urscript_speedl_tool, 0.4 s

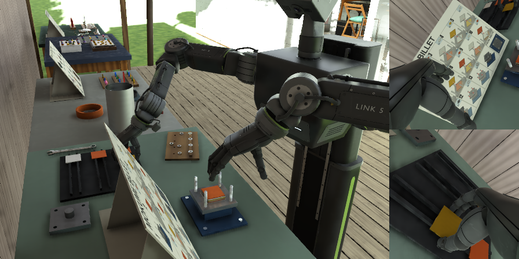R -224 585 1023, 0 100 0, -94 0 -33, 48, tips 13 8 105, 20 68 106, 6 67 106, -9 34 52, -18 33 47. L 87 376 599, 0 100 0, 99 0 -13, 81, tips 13 10 103, 18 -89 104, 3 -90 105, -11 -90 102, -24 -88 86. Base. Camera 619, 0 42 91, 100 0 0

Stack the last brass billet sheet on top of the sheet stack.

speedl(in_tool([0.168, -0.097, -0.080, 0.00, 0.00, -0.02]), a=5) # right
rq_move(151) # right
set_thumb([0.000, 0.000, 0.000]) # right
set_index([0.000, 0.000, 0.000]) # right
set_middle([0.000, 0.000, 0.000]) # right
set_ring([0.000, 0.000, 0.000]) # right
set_little([0.000, 0.000, 0.000]) # right
speedl(in_tool([0.000, 0.000, 0.000, 0.00, 0.00, 0.00]), a=5) # left
rq_move(0) # left
set_thumb([0.000, 0.000, 0.000]) # left
set_index([0.000, 0.000, 0.000]) # left
set_middle([0.000, 0.000, 0.000]) # left
set_ring([0.000, 0.000, 0.000]) # left
set_little([0.000, 0.000, 0.000]) # left
set_base([0.000, 0.000, 0.000])
